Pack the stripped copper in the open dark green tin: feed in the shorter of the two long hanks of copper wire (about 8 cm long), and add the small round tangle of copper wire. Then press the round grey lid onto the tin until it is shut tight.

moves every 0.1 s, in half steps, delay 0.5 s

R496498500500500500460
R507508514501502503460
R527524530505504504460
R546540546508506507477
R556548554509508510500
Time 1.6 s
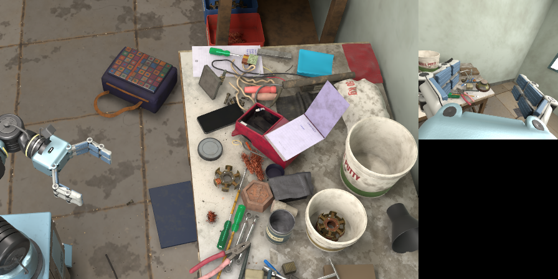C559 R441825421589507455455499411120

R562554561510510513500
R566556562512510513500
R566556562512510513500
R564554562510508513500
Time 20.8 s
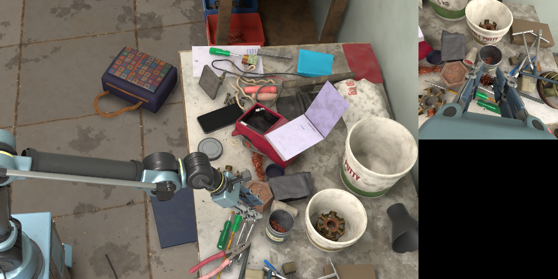C559 R547899438567574491487500401032

R525504497
R554508493
R573514488
R573514488
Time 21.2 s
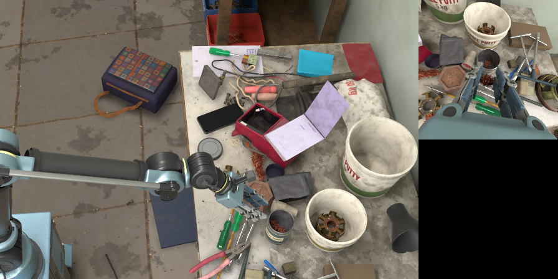C559 R549899437568573491487500401032

R565520489
R548526493
R525530497
R507530498500500500510
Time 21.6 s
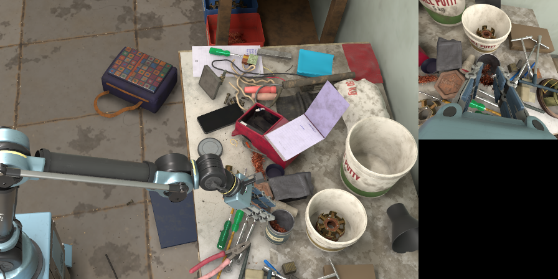C559 R558901436567573491487500401032

R498518499500500500507
hold
hold
hold
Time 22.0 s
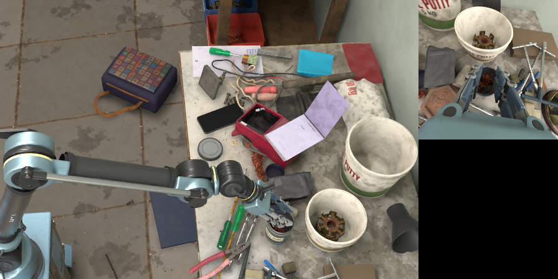C559 R570907435568573491487500401032

hold
hold
R495468507
R489442517500502500500
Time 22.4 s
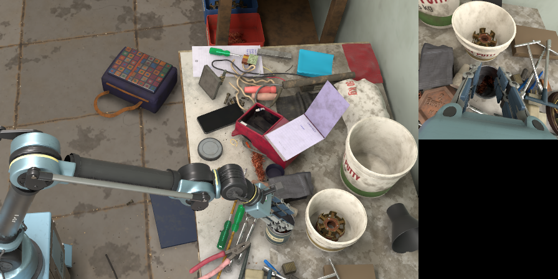C559 R570910435568573491487500401039

R473442541500508500500
R461460566501514498500
R452482582499518497500
R447502586498520499474
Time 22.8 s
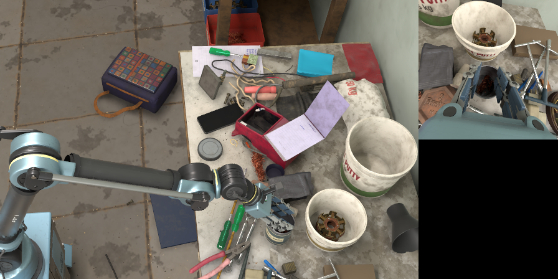C559 R570908435567573491487500401039

R446514588500520500500
R446516588500520500500
R447516586500520500500
R448516587500522500500
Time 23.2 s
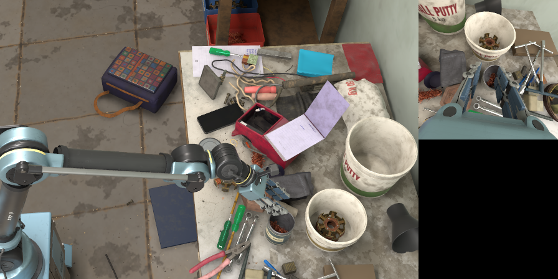C559 R562899448567573485478500402039

R448516589500522500500
R446516588500520500500
R446516588500520500500
R448518589500522500500
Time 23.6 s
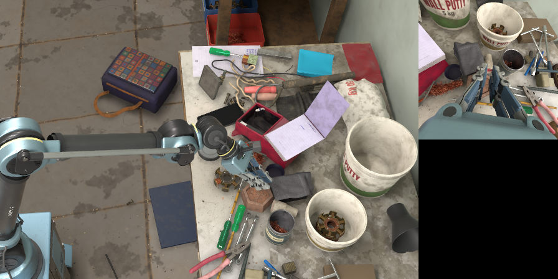C559 R550903466564572475463500407013

R450522588500520500500
R459530583502518501500
R479544569502514501500
R500558554499508502500
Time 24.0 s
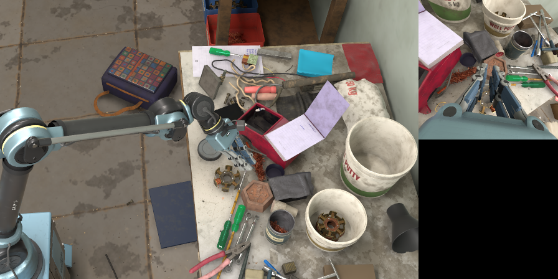C559 R539906485560572465449500414013

R514560536
R516554524
R511544511
R507532505502500501500
